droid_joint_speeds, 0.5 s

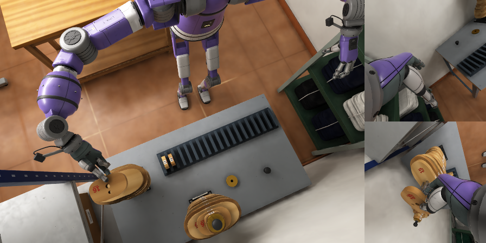R joints 99 80 -71 63 -52 63 -58, 567 -521 429, 85 53 2, 2 0 -100, 12, tips 15 33 124, 23 61 125, 6 61 125, -10 43 56. L joints 91 109 -74 125 81 -50 21, 366 428 323, 0 0 -100, -100 0 0, 96, tips 15 12 123, 21 -106 124, 4 -106 125, -13 -107 122. Torso joints 478. Base. Camera 630 -283 1187, -23 6 -97, 28 96 0

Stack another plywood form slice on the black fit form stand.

[-0.11, 0.02, -0.03, 0.06, 0.02, -0.12, -0.01, 1.00, 0.000, 0.000, 0.000, 0.000, 0.000, 0.000, 0.000, 0.000, 0.000, 0.000, 0.000, 0.000, 0.00, 0.00, 0.00, 0.00, 0.00, 0.00, 0.00, 0.00, 0.000, 0.000, 0.000, 0.000, 0.000, 0.000, 0.000, 0.000, 0.000, 0.000, 0.000, 0.000, 0.000, 0.000, 0.000, 0.000]
